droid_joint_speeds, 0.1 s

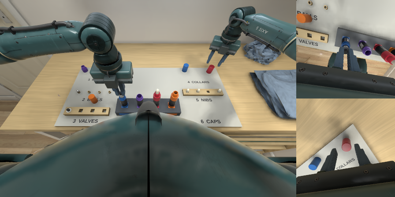R joints 83 41 -87 58 -93 85 -138, 587 -348 79, 0 0 -100, -42 -91 0, 46. L joints 86 37 -83 125 89 -95 88, 344 103 145, 1 0 -100, 1 -100 0, 11. Torso joints 366. Base. Head 0 57. Camera 99 0 480, 54 0 -84, 0 -100 0

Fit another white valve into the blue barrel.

[0.00, 0.00, 0.00, 0.00, 0.00, 0.00, 0.00, 0.58, -0.09, 0.00, -0.07, 0.02, -0.13, 0.06, 0.01, 1.00, 0.000, 0.000, 0.000, 0.00, 0.00, 0.00]
